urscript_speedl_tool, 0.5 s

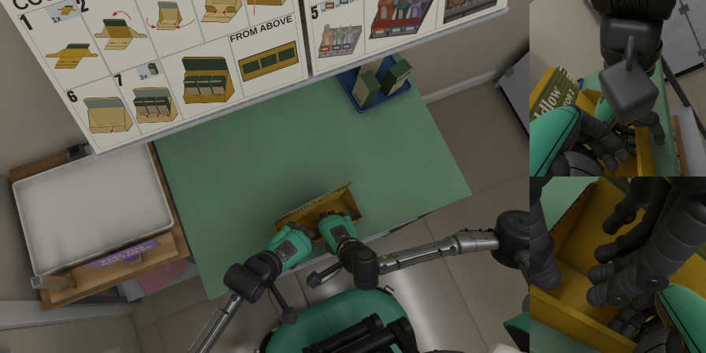R 150 1113 145, 1 100 -1, -37 2 93, 31, tips 15 24 124, 21 70 126, 4 70 126, -13 69 121, -28 72 109. L 82 1039 106, 17 98 10, -73 20 -66, 16, tips 16 -31 124, 21 -63 126, 4 -62 126, -13 -63 121, -32 -64 109. Base. Camera 1134, 0 97 26, 100 0 0

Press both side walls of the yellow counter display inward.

speedl(in_tool([-0.066, -0.009, -0.131, 0.01, 0.08, -0.06]), a=5) # right
rq_move(172) # right
set_thumb([0.000, 0.000, 0.000]) # right
set_index([0.000, 0.000, 0.000]) # right
set_middle([0.000, 0.000, 0.000]) # right
set_ring([0.000, 0.000, 0.000]) # right
set_little([0.000, 0.000, 0.000]) # right
speedl(in_tool([0.011, 0.060, -0.021, 0.10, 0.11, -0.68]), a=5) # left
rq_move(211) # left
set_thumb([0.000, 0.000, 0.000]) # left
set_index([0.000, 0.000, 0.000]) # left
set_middle([0.000, 0.000, 0.000]) # left
set_ring([0.000, 0.000, 0.000]) # left
set_little([0.002, -0.001, 0.000]) # left
set_base([0.000, 0.000, 0.000])
